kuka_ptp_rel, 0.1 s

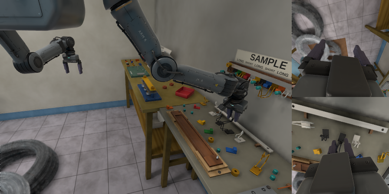R joints 7 25 76 52 -19 -62 -15, 233 -796 923, 23 -22 -95, -70 -71 0, 26. L joints 14 -4 8 89 -25 -104 18, 505 238 1031, 0 0 -100, 0 -100 0, 94. Torso joints 667. Base. Camera -493 -440 1387, 88 13 -46, 15 -99 0

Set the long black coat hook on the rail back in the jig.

R: PTP_REL {A1 -0.03, A2 0.03, A3 -0.21, A4 -0.68, A5 0.23, A6 1.11, A7 -0.20}
R: GRIP(0.0)
